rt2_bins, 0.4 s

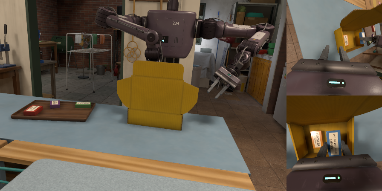R 479 -42 915, 26 0 -97, 0 -100 0, 44. L 461 254 958, 39 -57 -72, -27 -82 50, 33. Base. Camera 1495 118 1200, -95 -18 -26, -20 98 6

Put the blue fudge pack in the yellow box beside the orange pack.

0 131 128 110 128 128 126 160 128 128 128 128 128 128 177 128 128 128
